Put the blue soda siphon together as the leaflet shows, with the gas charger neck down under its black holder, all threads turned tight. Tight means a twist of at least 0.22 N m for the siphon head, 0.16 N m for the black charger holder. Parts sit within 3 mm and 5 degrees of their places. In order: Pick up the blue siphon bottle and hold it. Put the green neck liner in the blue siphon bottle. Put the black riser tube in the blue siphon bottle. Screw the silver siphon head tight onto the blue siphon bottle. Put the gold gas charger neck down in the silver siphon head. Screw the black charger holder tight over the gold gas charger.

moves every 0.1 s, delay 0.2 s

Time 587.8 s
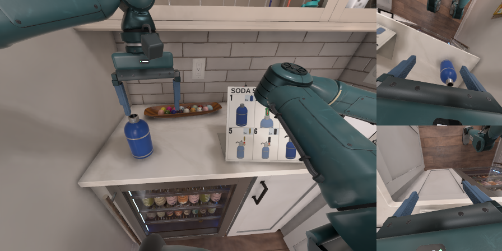C535 R627591305500600501403500476110e554523322 L480539323500600500403500476110e420504282

hold
R500498500 L500498500
R500492500e500492500 L500492500e500492500
R500484500e500484500 L500484500e500484500
R500478500e500478500 L500477500e500478500
R500473500e499476499 L500473500e501476500
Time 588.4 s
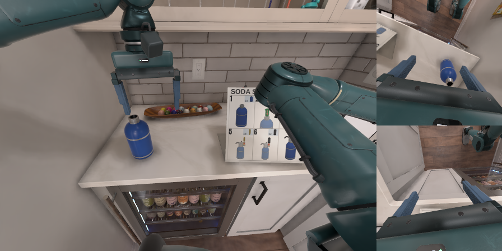C535 R627590304500600501403500476110e554524321 L480539323500600500403500476110e420505282

R500473500e499475499 L500474500e501476500
R500477500e500478500 L500478500e500478500
R500479500e500479500 L500479500e500478500
R500479500e500478500 L500478500e500478500
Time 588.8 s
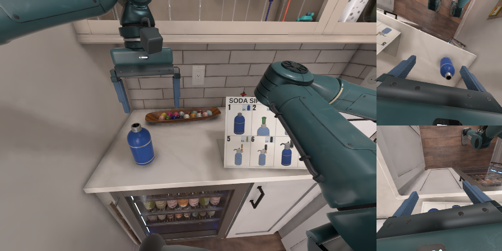C535 R627589305500600501403500476110e554524321 L480538323500600500403500476110e421505282

R500479500e500478500 L500478500e500478500
R500478500e500478500 L500478500e500478500
R500479500e500479500 L500480500e500479500
R500483500e501481501 L500484500e499481500
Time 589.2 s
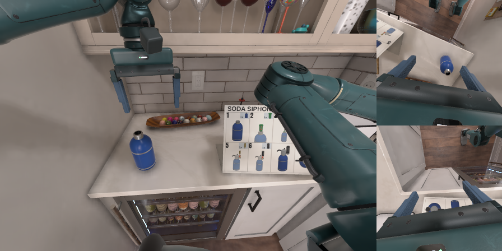C535 R627589305500600501403500476110e554524321 L479538323500600500403500476110e421505282

R500491500e501487501 L500491500e498487501
hold
hold
hold
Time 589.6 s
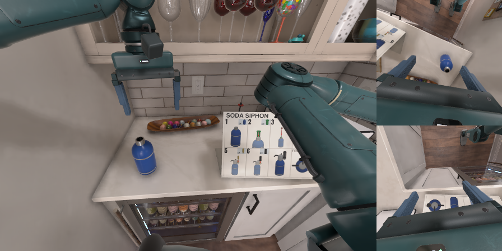C535 R627591305500600501403500476110e554524322 L480539323500600500403500476110e420505282

hold
hold
R500499499
R502496497498500500500
R504491492496500500500
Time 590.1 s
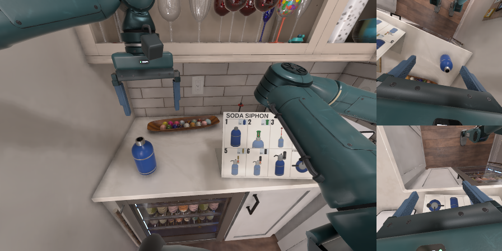C535 R627591305500600501403500476110e554523322 L479539323500600500403500476110e420505282

R506484485494500501500e507494498
R509477478491501501500e510491497
R510471471488502501500e512490497
R510464464485503501500e513491497
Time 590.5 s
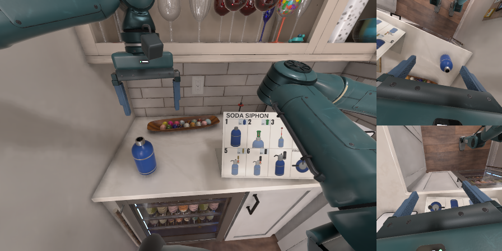C535 R628586300500600494403498476110e555522321 L479539323500600500403500476110e420504282

R510457457483505502500e515489496
R509450451481507502500e517487494
R506444446478509502500e517486493
R501438443476511502500e517488493
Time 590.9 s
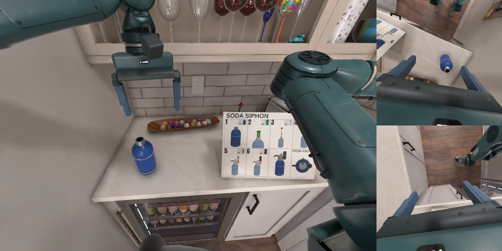C535 R633570284496596472402491483110e561518320 L480539323500600500403500476110e420505282

R495433442475513502500e518488492
R489429443474515502500e518489492
R484427446474518502500e519489491
R479427452475519502500e518490491
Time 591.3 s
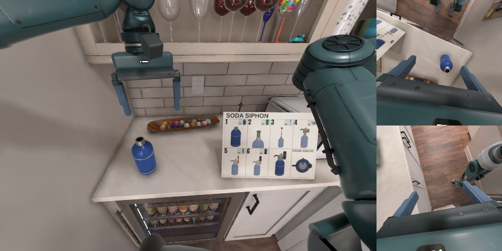C535 R632543260486581443401486504110e568512316 L479539323500600500403500476110e420505282

R475430460476519503500e517492491
R473434468477519503500e515493491
R473441476479518502500e514495492
R475448483481516502500e512496493
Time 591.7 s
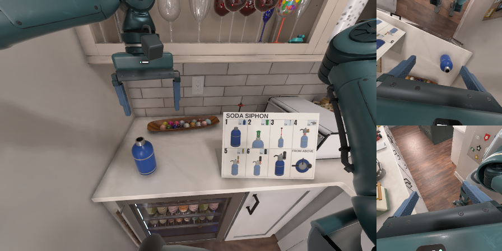C535 R623514241466557426407490535110e576507312 L479539323500600500403500476110e420505282

R478457489484514502500e510497494
R482467493487511502500e508497495
R487477496491508501500e506498497
R493487499495505501500e505499498
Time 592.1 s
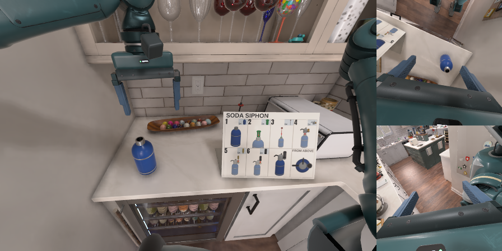C535 R612493234447537424418499557110e581505309 L479539323500600500403500476110e420504282

hold
hold
hold
R499500499
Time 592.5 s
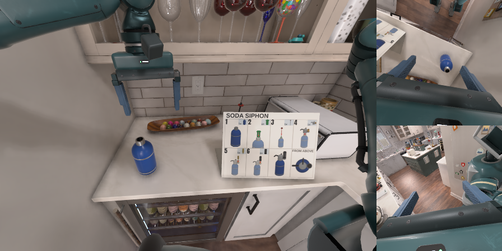C535 R610488234442532425421502562110e583504308 L480539323500600500403500476110e420505282

R497497499500501500500
R492493498499502500500
R486489496499504501500e503502500
R479485496499506502500e505504500
R473482496499508502500e506504500
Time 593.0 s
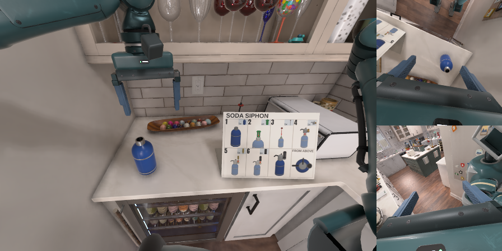C535 R608487233441531426422502563110e582504308 L479539323500600500403500476110e420505282

R466479498499510502500e506503500
R460477500499512502500e507504499
R454475505499514502500e507505499
R448476510500515502500e508505499
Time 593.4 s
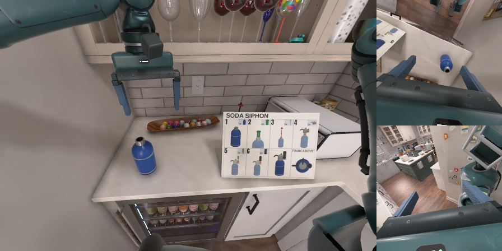C535 R597480232432529432430501571110e585506308 L480539323500600500403500476110e420505282

R443478517501516501500e509506500
R440481524502517500500e510507499
R437486532504519499500e511507498
R437492540506519497500e511507498 L500500500
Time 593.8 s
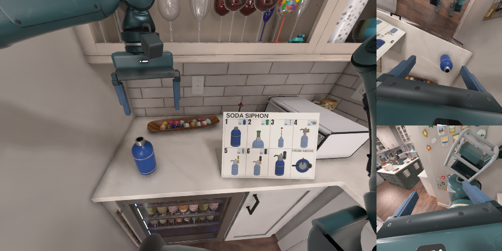C535 R576470236419528448446500584110e588507308 L480539323500600500403500476110e420505282

R438498548507519495500e511508499
R441505554507519494500e512509498
R445514560508518492500e511509498
R452522563509516489500e511510498
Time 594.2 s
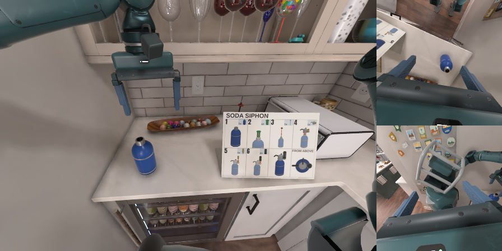C535 R549466252410535474470494595110e592510307 L480539323500600500403500476110e420505282

R459529565509515487500e511509498
R466535564509513486500e511510498
R473541563509511485500e510510498
R481545560508509484500e510509497
